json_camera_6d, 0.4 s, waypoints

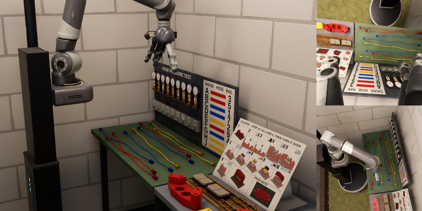R 28 -189 1934, 1 97 26, -48 -22 85, 152, tips 0 -93 176, 30 122 160, 0 90 178, -30 122 160. Base. Camera 830, -1 -97 -26
{"arm": {"position": [0.028, -0.189, 1.934], "rotation": [-0.876, 0.128, -0.465, -0.483, -0.222, 0.847], "gripper": 0.152, "thumb": [0.000, -0.093, 0.176], "index": [0.030, 0.122, 0.160], "middle": [0.000, 0.090, 0.178], "ring": [-0.030, 0.122, 0.160]}, "base": [0.000, 0.000, 0.000]}

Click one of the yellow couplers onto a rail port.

{"arm": {"position": [0.035, -0.163, 1.984], "rotation": [-0.926, 0.126, -0.356, -0.376, -0.215, 0.902], "gripper": 0.130, "thumb": [0.000, -0.077, 0.176], "index": [0.030, 0.125, 0.156], "middle": [0.000, 0.073, 0.178], "ring": [-0.030, 0.125, 0.156]}, "base": [0.000, 0.000, 0.000]}
